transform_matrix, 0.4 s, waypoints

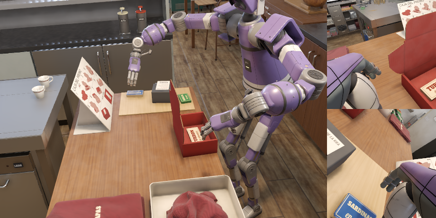R 531 -430 929, 19 -10 -98, 48 88 0, 80, tips 15 -1 124, 21 94 125, 4 94 125, -12 95 122. L 484 384 1038, -19 -38 -91, -90 44 0, 96, tips 15 12 123, 21 -106 124, 4 -106 126, -13 -107 122. Base. Camera 1082 1226 1764, -35 -78 -52, -90 43 -6
right matrix: -0.857 0.480 0.186 0.531 0.470 0.877 -0.098 -0.430 -0.210 0.003 -0.978 0.929; gripper: 0.080; thumb: 0.015 -0.001 0.124; index: 0.021 0.094 0.125; middle: 0.004 0.094 0.125; ring: -0.012 0.095 0.122
left matrix: -0.403 -0.896 -0.187 0.484 -0.813 0.444 -0.376 0.384 0.420 0.000 -0.908 1.038; gripper: 0.096; thumb: 0.015 0.012 0.123; index: 0.021 -0.106 0.124; middle: 0.004 -0.106 0.126; ring: -0.013 -0.107 0.122
base: 0.000 0.000 0.000

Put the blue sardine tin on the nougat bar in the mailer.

right matrix: -0.857 0.481 0.186 0.529 0.471 0.877 -0.100 -0.434 -0.211 0.002 -0.977 0.845; gripper: 0.079; middle: 0.004 0.095 0.125; ring: -0.012 0.094 0.122
left matrix: -0.403 -0.896 -0.187 0.484 -0.813 0.444 -0.376 0.384 0.420 0.000 -0.907 1.038; middle: 0.004 -0.107 0.126
